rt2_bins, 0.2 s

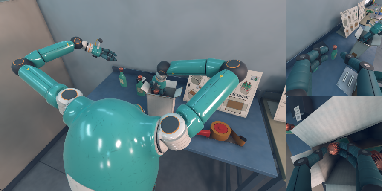R 419 -41 1035, 29 27 -92, -27 -90 -35, 31, tips 0 -27 145, 12 21 147, -12 21 147. L 471 268 1199, 48 -69 -54, -82 -57 0, 31, tips 0 24 145, 12 -24 147, -12 -24 147. Base. Camera -282 -277 1624, 69 32 -64, 38 -92 -5

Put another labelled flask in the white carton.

0 125 125 138 128 128 128 197 128 128 128 128 128 128 128 128 128 128 128 128 128 128 128 192 128 128 128 128 128 128 128 128 128 128 128 128
